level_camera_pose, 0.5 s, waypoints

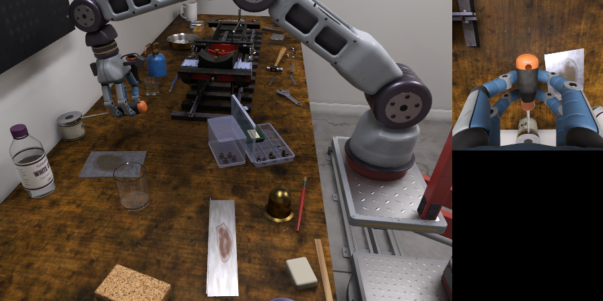R -263 449 842, 18 98 -2, -11 0 -99, 25, tips 18 -21 146, 18 20 145, -18 18 145, -18 -19 146. Camera 550, 0 57 82, 100 0 0
R434612460518598498489500401025t500500500i500500500m500500500r500500500

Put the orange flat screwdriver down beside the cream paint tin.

R434612461518598498488500401010t500539477i500449463m500451464r500550462
